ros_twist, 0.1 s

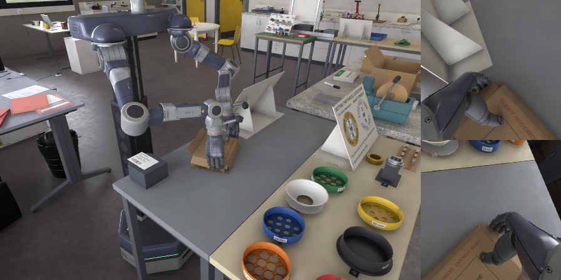R 494 -49 60, -17 46 -87, 48 -73 -48, 61, tips 15 8 124, 21 85 125, 4 84 125, -12 86 122, -28 88 110. L 424 159 40, 13 -38 -92, 6 -92 39, 79, tips 15 -1 125, 21 -97 125, 4 -93 125, -13 -92 122, -28 -93 108. Base. Camera 1012 -898 730, -48 72 -50, 83 56 1

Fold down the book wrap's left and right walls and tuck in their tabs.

right_twist: {linear: {x: -0.004, y: 0.002, z: -0.055}, angular: {x: -0.07, y: -0.04, z: -0.02}}
right_gripper: {position: 0.062}
right_thumb: {thumb_x: 0.000, thumb_y: 0.000, thumb_z: 0.000}
right_index: {index_x: 0.000, index_y: 0.000, index_z: 0.000}
right_middle: {middle_x: 0.000, middle_y: 0.000, middle_z: 0.000}
right_ring: {ring_x: 0.000, ring_y: 0.000, ring_z: 0.000}
right_little: {little_x: 0.000, little_y: 0.000, little_z: 0.000}
left_twist: {linear: {x: 0.004, y: -0.013, z: -0.008}, angular: {x: 0.04, y: 0.04, z: -0.03}}
left_gripper: {position: 0.068}
left_thumb: {thumb_x: 0.000, thumb_y: 0.022, thumb_z: 0.000}
left_index: {index_x: 0.000, index_y: 0.000, index_z: 0.000}
left_middle: {middle_x: 0.000, middle_y: -0.010, middle_z: 0.000}
left_ring: {ring_x: 0.000, ring_y: -0.028, ring_z: 0.000}
left_little: {little_x: 0.000, little_y: -0.017, little_z: -0.005}
cmd_vel: {linear: {x: 0.000, y: 0.000}, angular: {z: 0.00}}
